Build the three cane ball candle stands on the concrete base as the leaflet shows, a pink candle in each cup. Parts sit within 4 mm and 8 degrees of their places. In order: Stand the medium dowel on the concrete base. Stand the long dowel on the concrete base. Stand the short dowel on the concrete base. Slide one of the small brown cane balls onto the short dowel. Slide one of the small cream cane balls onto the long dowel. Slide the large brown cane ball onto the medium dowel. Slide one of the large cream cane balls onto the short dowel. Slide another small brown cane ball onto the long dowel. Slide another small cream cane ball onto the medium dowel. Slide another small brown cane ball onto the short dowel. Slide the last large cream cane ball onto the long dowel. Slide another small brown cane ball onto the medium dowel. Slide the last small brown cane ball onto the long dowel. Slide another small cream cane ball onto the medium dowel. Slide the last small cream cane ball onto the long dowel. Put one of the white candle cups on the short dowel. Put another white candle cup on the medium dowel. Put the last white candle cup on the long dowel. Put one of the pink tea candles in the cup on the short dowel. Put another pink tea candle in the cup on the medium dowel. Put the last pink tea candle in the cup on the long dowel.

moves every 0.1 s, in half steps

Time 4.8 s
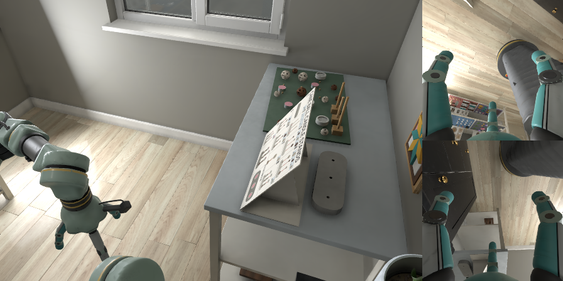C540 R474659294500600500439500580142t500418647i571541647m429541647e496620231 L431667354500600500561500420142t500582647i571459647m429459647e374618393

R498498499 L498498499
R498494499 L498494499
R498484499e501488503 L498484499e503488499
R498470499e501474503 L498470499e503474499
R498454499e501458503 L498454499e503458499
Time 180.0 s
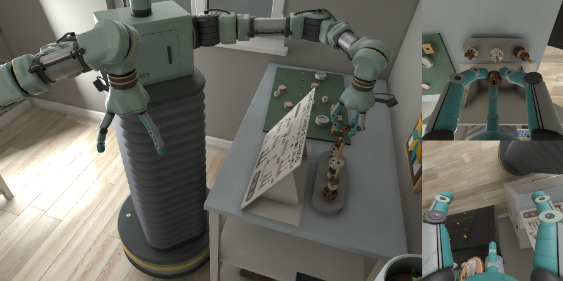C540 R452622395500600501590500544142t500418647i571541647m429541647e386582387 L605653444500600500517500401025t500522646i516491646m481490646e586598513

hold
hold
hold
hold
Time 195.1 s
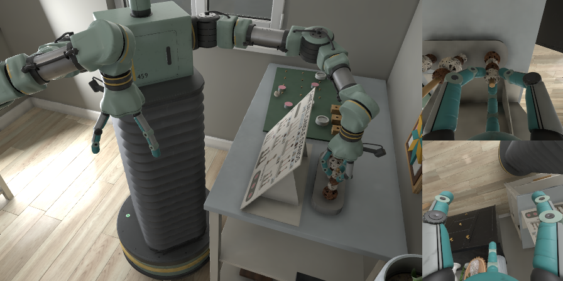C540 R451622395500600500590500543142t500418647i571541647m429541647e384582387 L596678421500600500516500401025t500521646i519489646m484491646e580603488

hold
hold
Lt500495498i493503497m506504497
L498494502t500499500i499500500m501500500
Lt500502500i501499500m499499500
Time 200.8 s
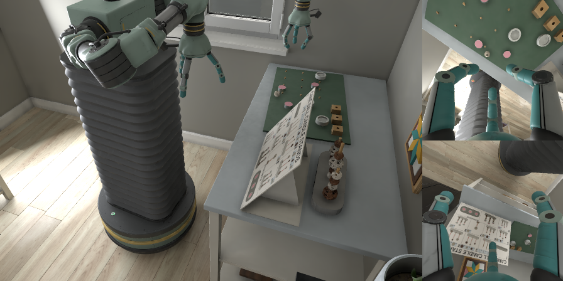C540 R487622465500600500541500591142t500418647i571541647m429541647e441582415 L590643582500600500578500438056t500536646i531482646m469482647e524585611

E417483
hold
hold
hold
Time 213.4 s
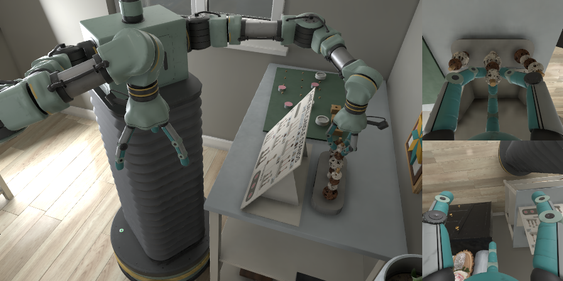C540 R466622385500600500581500558142t500418647i571541647m429541647e402582365 L604671443500600500516500401025t500522646i519490646m484491646e577599508

hold
L496498502
hold
hold
Lt500495498i494504498m506503498
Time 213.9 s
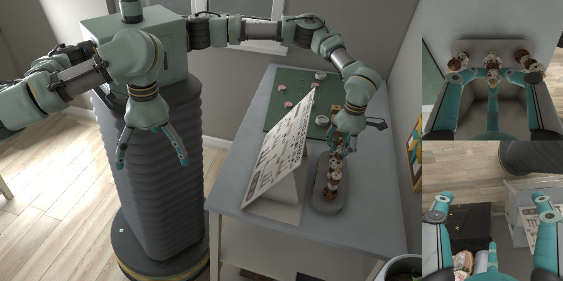C540 R466622385500600500581500558142t500418647i571541647m429541647e402582365 L604672443500600500516500401025t500522646i519490646m484491646e577599508

L498494501t500501500i499500500m501500500
Lt500502500i501499500m499499500
L496492502t500503500i502499500m498499500
L496492500t500503500i503498500m497498500
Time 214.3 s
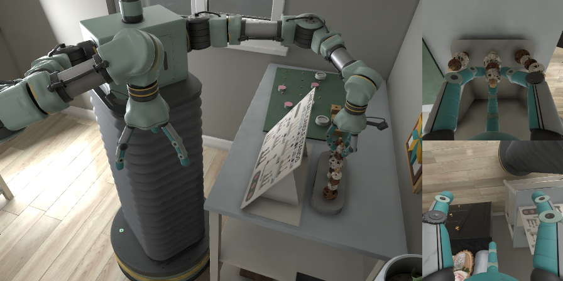C540 R466622384500600500581500558142t500418647i571541647m429541647e402582365 L604671443500600500516500401030t500525646i521488646m482490647e577599508

L496490502t500507500i507496500m490494500
L498480501t500515500i514492500m483490500
L498466501t500521500i519489500m479487500
L498444505t500516500
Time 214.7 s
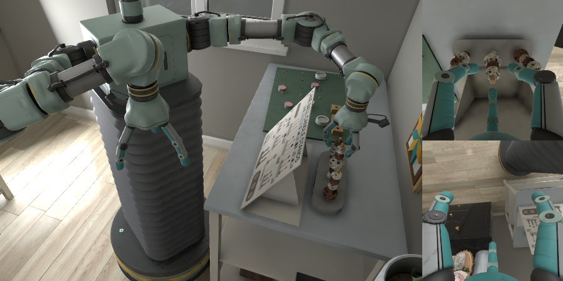C540 R466622385500600500581500558142t500418647i571541647m429541647e402582365 L605668443500600500516500401067t500543646i535480647m465480647e577598508

L501430515
L512432541502498499500
L523448569502496499500
L530474600500494500500
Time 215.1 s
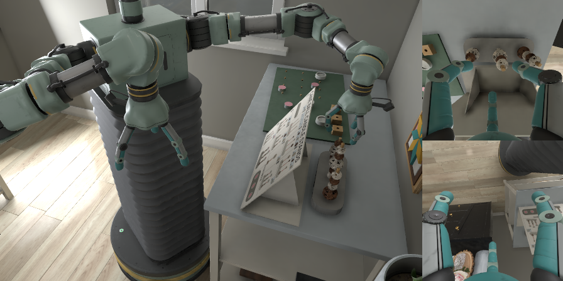C540 R466622384500600500581500558142t500418647i571541647m429541647e402582365 L607658451500600500518500402079t500548646i541476646m459476647e577593513

L533496618500492500500
L532516626500492500500
L529528625500492500500
L524536623500492500500
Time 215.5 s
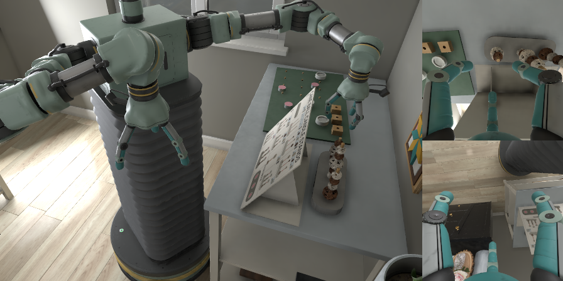C540 R466622385500600500581500558142t500418647i571541647m429541647e402582365 L613661472500600500522500403079t500548646i541476646m459476647e577595531

L519542623500492500500
L516546620502492499500
L515548619502494499500
L512552618500494500500
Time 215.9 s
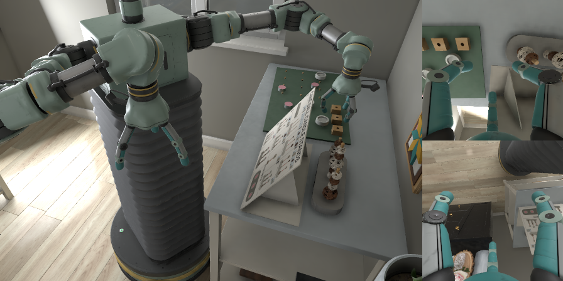C540 R466622385500600500581500558142t500418647i571541647m429541647e402582365 L617670493500600500526500404079t500548646i541476646m459476647e573600546

L512556618500494500500
L509560617500492500500
L508564613
L506570610500494500500
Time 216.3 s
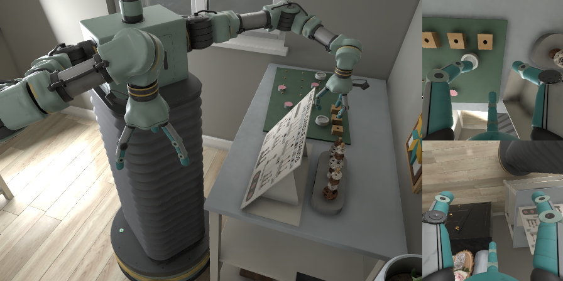C540 R466622385500600500581500558142t500418647i571541647m429541647e402583365 L619681513500600500530500405079t500548646i541476646m459476647e568604558

L502574603500494500500
L500574586
L499570566501496497500
L499556541
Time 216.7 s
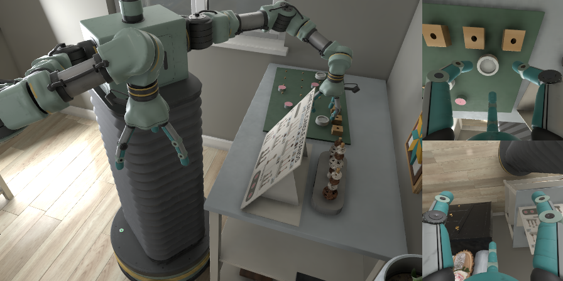C540 R466622385500600500581500558142t500418647i571541647m429541647e402583365 L619694527500600500533500406079t500548646i541476646m459476647e565607564

L498540522
L497518508
L496506502500500500500
hold
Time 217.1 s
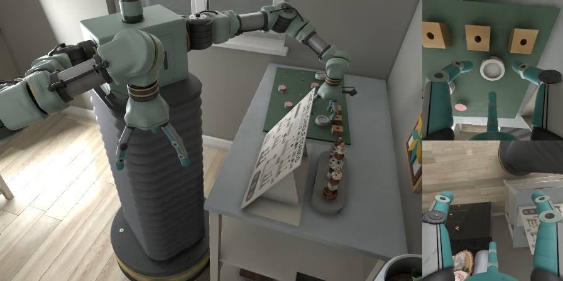C540 R466622384500600500581500558142t500418647i571541647m429541647e402583365 L619698529500600500533500406079t500548646i541476646m459476647e565608563

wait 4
L497496499
hold
L497496499
hold
hold
L500520500t500495500i496502500m504503500
L501540502
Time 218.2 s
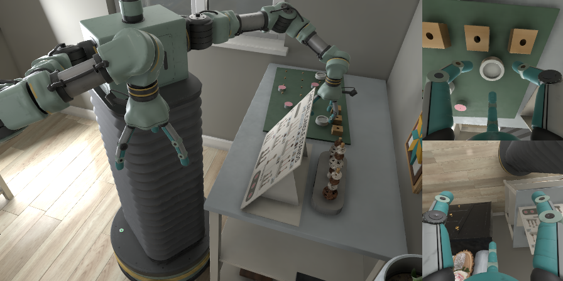C540 R466622385500600500581500558142t500418647i571541647m429541647e402583365 L619699529500600500533500406078t500547646i541477646m459476647e566608563

L501550502t500495500i496502500m504503500
L498540501t500495500i496502500m504502500
L497522499t500495500i496502500m505502500
Lt500495500i496502500m505502500
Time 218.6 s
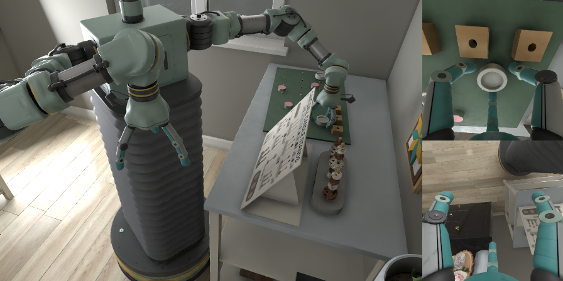C540 R466622384500600500581500558142t500418647i571541647m429541647e402583365 L620707529500600500533500406066t500540646i536479646m464479647e568609559

Lt500495500i496502500m504503500
L496496502t500496500i496502500m504503500
Lt500496500i496502500m505503500
Lt500496500i496503500m505503500
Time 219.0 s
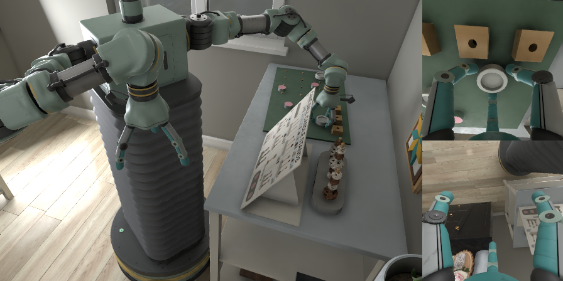C540 R466622385500600500581500558142t500418647i571541647m429541647e402583365 L620707529500600500533500406055t500535646i532481646m469482647e568609558

Lt500496500i496503500m505503500
Lt500496500i496502500m502501500
L496492500t500498499i497502499m504502498
L496488500t500494498i492505497m509505496
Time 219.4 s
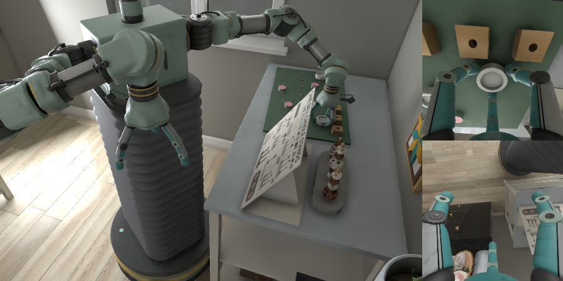C540 R466622385500600500581500558142t500418647i571541647m429541647e402583365 L620707529500600500533500406050t500533646i530483647m472484647e568609559

L497476499t500490496i487508495m515509494
L499460498t500489497i486508495
L497434486
L496410471500502500500
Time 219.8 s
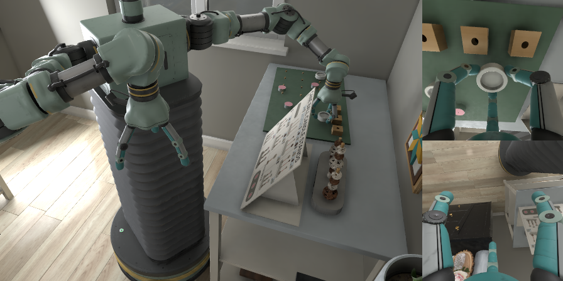C540 R466622385500600500581500558142t500418647i571541647m429541647e402583365 L620700528500600500533500406048t500532646i529484646m473484646e567608561

L494398445500504500500
L492398425500506500500
L492404407500508500500
L492408398500508500500
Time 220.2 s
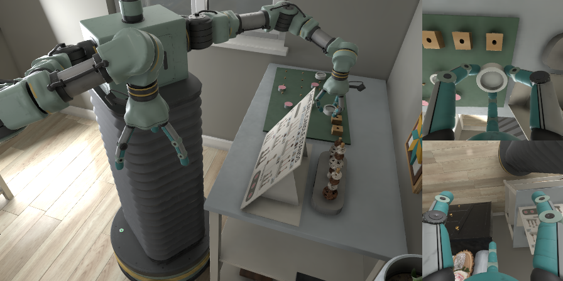C540 R466622385500600500581500558142t500418647i571541647m429541647e402583365 L619683515501600500529500404048t500532646i529484646m473484646e567606561

L490410395501508502500
L487414394501508502500
L485416395500508500500e528468429
L485416395500508500500
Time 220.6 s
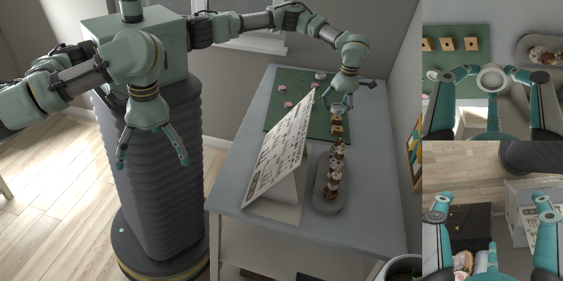C540 R466622385500600500581500558142t500418647i571541647m429541647e402582365 L618669496500600500525500403048t500532646i529484646m473484646e571602552

L484416393500508500500
L484420391500508500500
L482426392500510500500
L482432397500510500500
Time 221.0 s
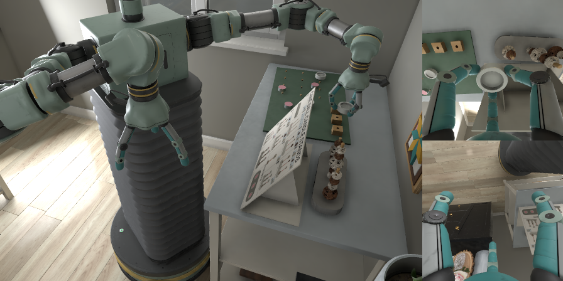C540 R466622384500600500581500558142t500418647i571541647m429541647e402582365 L615656477500600500520500402048t500532646i529484646m473484646e575596538

L483454412500508500500
L485478429500506500500
L487504455
L492516477
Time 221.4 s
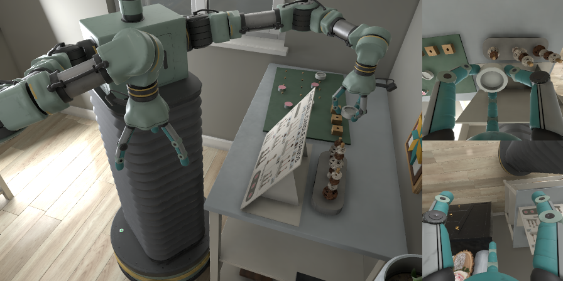C540 R466622384500600500581500558142t500418647i571541647m429541647e402582365 L613653466500600501516501401048t500532646i529484646m473485646e577593527

L495514491
L497506499i486506495m513508496
hold
hold
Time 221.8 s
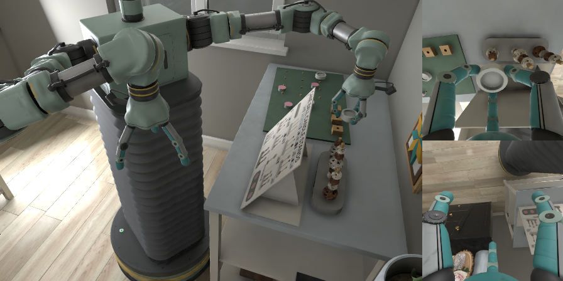C540 R466622385500600500581500558142t500418647i571541647m429541647e402582365 L613654465500600500516500401048t500532646i528483646m472485646e577594526

hold
hold
L496510502
L495526503
L495552503
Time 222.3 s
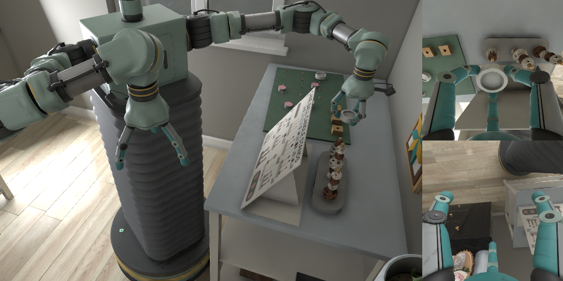C540 R466622385500600500581500558142t500418647i571541647m429541647e402582365 L613656465500600500516500401048t500532646i528483646m472485646e577595526

L494572501
L496578500i487508496m514507495
L496570500
L496548502497500499500
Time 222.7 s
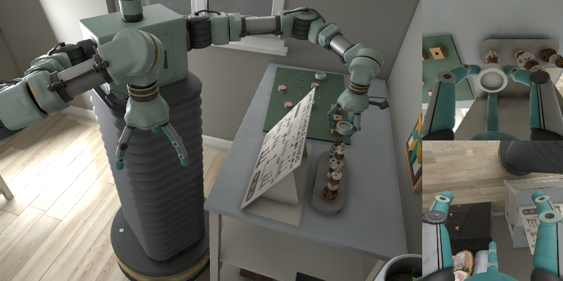C540 R466622385500600500581500558142t500418647i571541647m429541647e402582365 L613669465500600501516501401048t500532646i529483646m472484646e578600526

L496530502
L496514502
hold
hold
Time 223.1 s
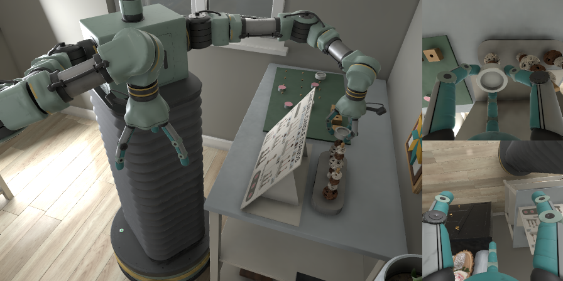C540 R466622385500600500581500558142t500418647i571541647m429541647e402582365 L613674465500600499516499401048t500532646i529483646m472484646e578603526

hold
L497500499
L496506502
Re503502501 L496512502e502500486
L496514502
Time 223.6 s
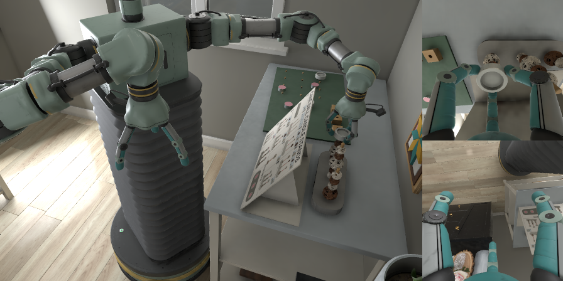C540 R466622385500600500581500558142t500418647i571541647m429541647e402582365 L613675465500600499516500401048t500532646i529483646m472484646e578603526

L497512499
L497506499
hold
L496500502
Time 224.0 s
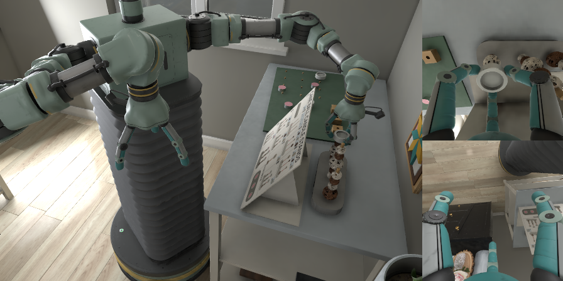C540 R466622385500600500581500558142t500418647i571541647m429541647e402582365 L613677465500600499516499401048t500532646i529483646m472484646e578603525

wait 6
L496496502
hold
hold
Lt500495498i493504498m507503498
L496494502t500501500i499500500m501500500
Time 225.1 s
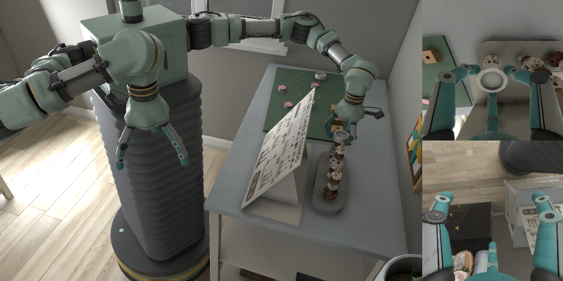C540 R466622385500600500581500558142t500418647i571541647m429541647e402582365 L613678465500600499516499401048t500532646i529483646m472484646e578603525

Lt500502500i501499500m499499500
Lt500503500i502499500m498499500
Lt500503500i503498500m497498500
Lt500507500i507496500m492496500
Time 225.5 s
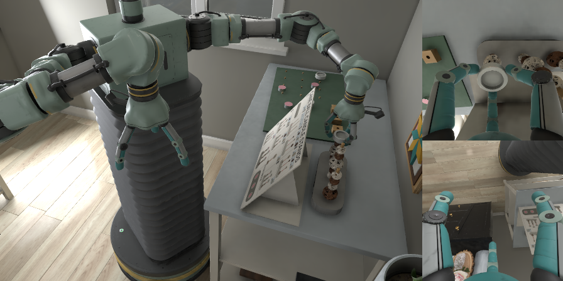C540 R466622385500600500581500558142t500418647i571541647m429541647e402582365 L613677465500600499516499401054t500535646i531482646m470483647e578603526

L497494499t500512500i511494500m488493500
L497492499t500511500i509495500
L497478499
L497462504
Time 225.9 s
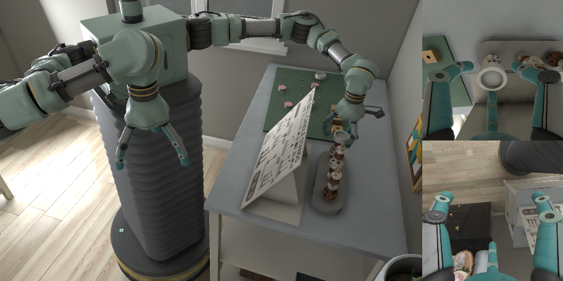C540 R466622385500600500581500558142t500418647i571541647m429541647e402582365 L613676465500600499516499401078t500547646i541476646m459477647e578603526

L500440509
L503426523
L513430554
L521448588
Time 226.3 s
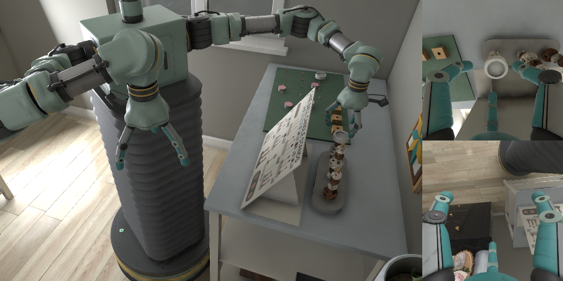C540 R466622384500600500581500558142t500418647i571541647m429541647e402582365 L614666469500600499516499401079t500548646i541476646m459476647e577598530

L524474619
L522494633
L518510637
L511518637
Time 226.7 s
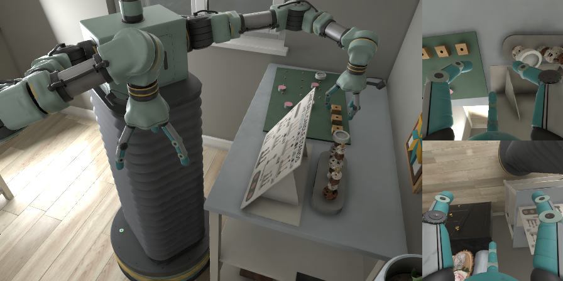C540 R466622385500600500581500558142t500418647i571541647m429541647e402582365 L618664490500600499516499401079t500548646i541476646m459476647e573599546

L505526635
L499530636
L496536635
L492538635
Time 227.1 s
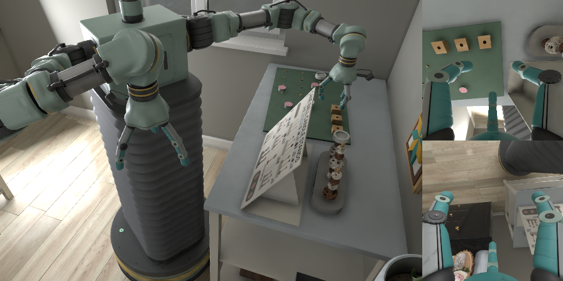C540 R466622385500600500581500558142t500418647i571541647m429541647e401582365 L619669514500600499516499401079t500548646i541476646m459476647e567604561

L489542634
L486546632
L482550629e451522562
L479554628e453526556
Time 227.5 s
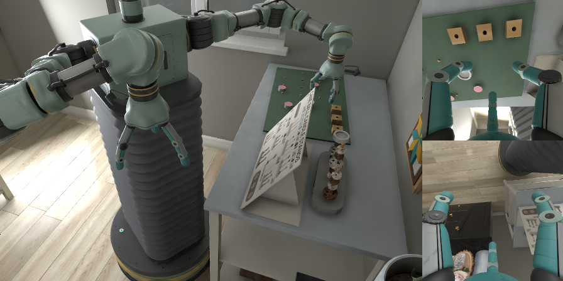C540 R466622385500600500581500558142t500418647i571541647m429541647e402582365 L617678537500600499516499401079t500548646i541476646m458476647e558607574

L476560626e454526551
L475566619e457522543
L474570602e467520531
L477568582e481518519
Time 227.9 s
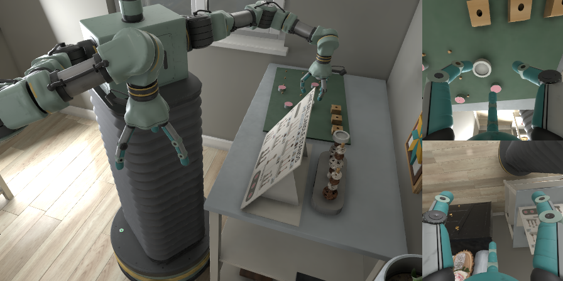C540 R466622385500600500581500558142t500418647i571541647m429541647e402582365 L614689557500600499516499401079t500548646i541476646m458476647e550612583

L484556551e490516507
L491542530
L494520510
hold
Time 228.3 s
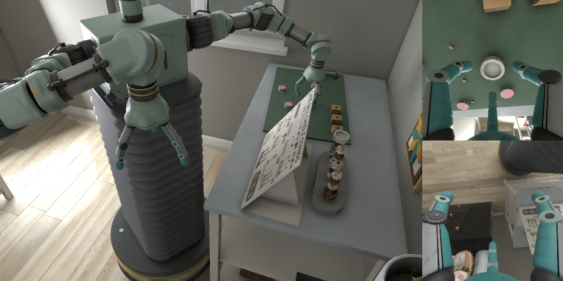C540 R466622385500600500581500558142t500418647i571541647m429541647e402582365 L612698564500600499516499401079t500548646i541476646m458476647e549614584

hold
hold
L499520498t500496500i496502500m504502500
L501542497t500495500i496503500
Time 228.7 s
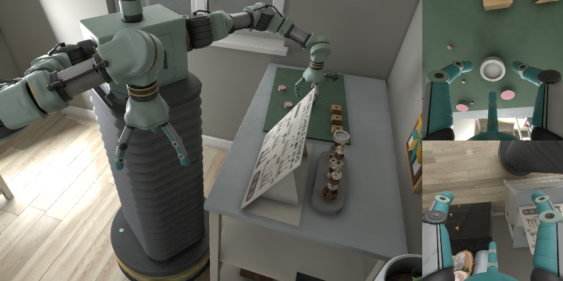C540 R466622385500600500581500558142t500418647i571541647m429541647e402582365 L612700564500600499516499401076t500546646i540477646m460477647e549614584

L501550497i496503500m504502500
L500538500t500495500i496503500m504503500e525498478
L498520501t500495500i496502500m504503500e517492484
Li496502500m504503500
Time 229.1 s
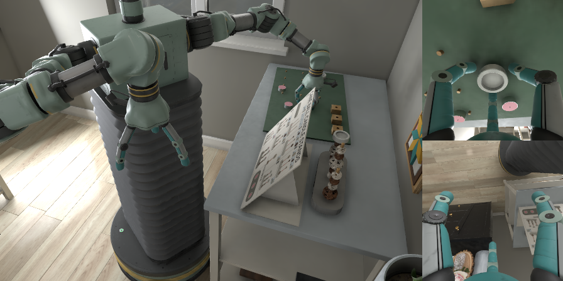C540 R466622385500600500581500558142t500418647i571541647m429541647e402583365 L612707564500600500516500401065t500540646i535480646m464480647e552614580

Lt500495500i496502500m505502500
Lt500496500i496502500m505502500
Lt500496500i496502500m505502500
Lt500496500i496502500m505503500
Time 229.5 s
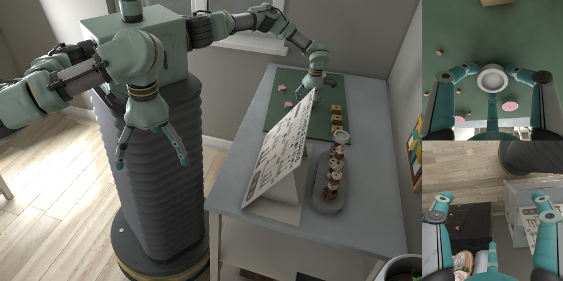C540 R466622385500600500581500558142t500418647i571541647m429541647e402582365 L612707564500600499516499401054t500535646i531482646m470482647e552614580

Lt500496500i496502500m504503500
Lt500496500i496502500m504503500
L496492502t500499500i499500500m501501500
L496488502t500496499i494504498m507504498
L496476502t500492497i489507496m512507495e501486502
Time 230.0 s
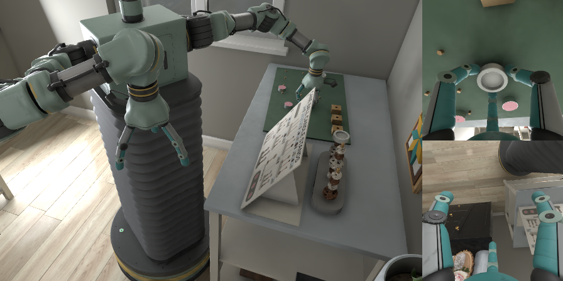C540 R466622385500600500581500558142t500418647i571541647m429541647e402582365 L612707564500600499516500401051t500533647i529483647m471483647e552614580

L498462496t500489496i486509495m515509494
L501442481i486507495
L507426462
L514422432
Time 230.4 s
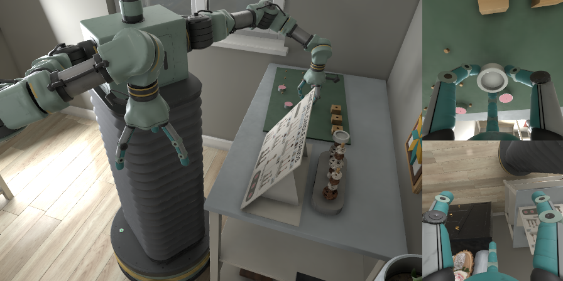C540 R466622385500600500581500558142t500418647i571541647m429541647e402582365 L613699561500600499516499401048t500532646i528484646m473484646e551611582

L517424408
L517430387
L515436379
L512440376
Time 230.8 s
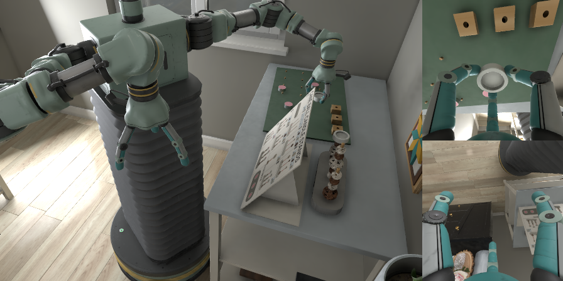C540 R466622384500600500581500558142t500418647i571541647m429541647e402582365 L616687544500600499516499401048t500532646i528484646m473484646e556608576

L509442375
L505444376
L501444373
L497446373
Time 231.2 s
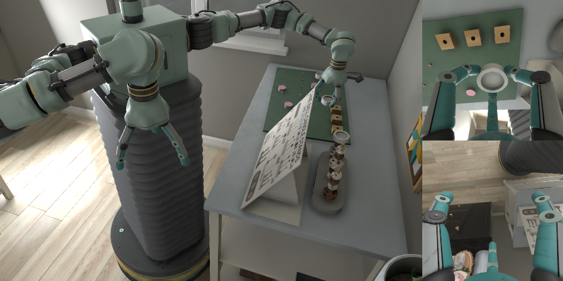C540 R466622385500600500581500558142t500418647i571541647m429541647e402582365 L618678522500600500516500401048t500532646i528484646m473484646e564606566

Re503498501 L494446372e543478419
L492446373
L489444372
L486446374
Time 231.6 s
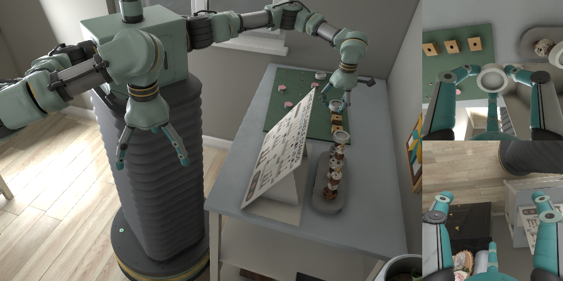C540 R466622384500600500581500558142t500418647i571541647m429541647e401582365 L618669500500600500516500401048t500532646i528484646m473484646e571602553

L481448374
L480448375
L475448375
L472448374
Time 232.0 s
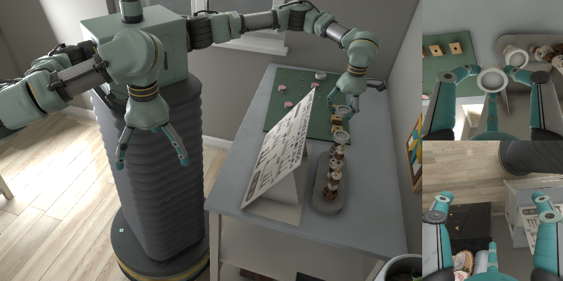C540 R466622384500600500581500558142t500418647i571541647m429541647e401582365 L615661481500600500516500401048t500532646i528484646m473484646e576597537

L468450374
L466452375
L464452375
L460454376
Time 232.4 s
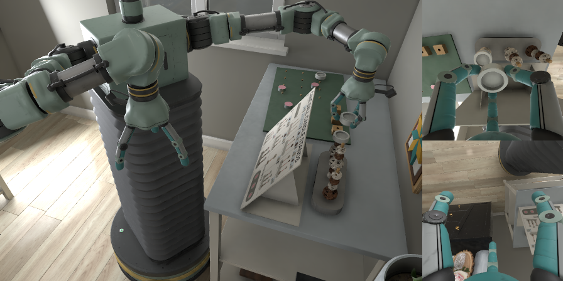C540 R466622384500600500581500558142t500418647i571541647m429541647e401582365 L611653459500600500516500401048t500532646i528484646m473484646e577592519

L457456376
L453462376
L449468378
L450482391
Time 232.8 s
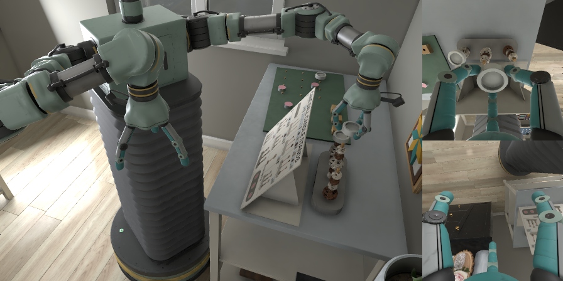C540 R466622384500600500581500558142t500418647i571541647m429541647e402582365 L603646434500600500516500401048t500532646i528484646m473484646e575588500

L453494407
L467510438i487508495
L480516466
L492514489
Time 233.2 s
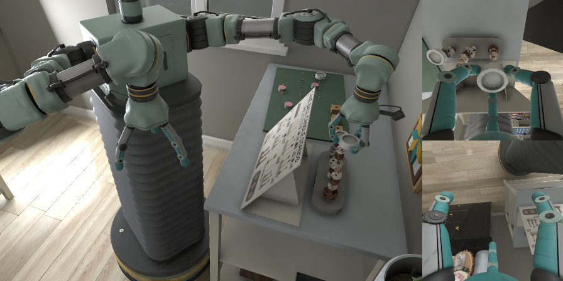C540 R466622384500600500581500558142t500418647i571541647m429541647e402582365 L597647421500600500516500401048t500532646i528484646m473484646e572589488

hold
hold
hold
hold
L496510502
